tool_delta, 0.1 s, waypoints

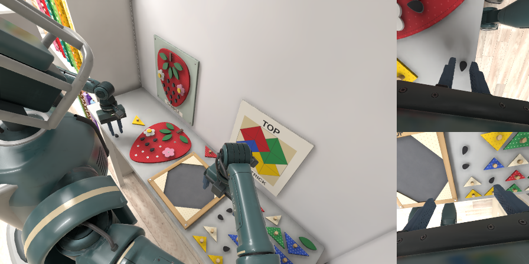R 122 573 301, 0 100 1, 72 0 -69, 110. L -318 700 679, 9 99 -13, -83 0 -55, 27. Base. Camera 742, 7 70 71, 100 -9 0

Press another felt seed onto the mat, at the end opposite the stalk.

R501500500500500500500 L492504509499499499500 B500500500
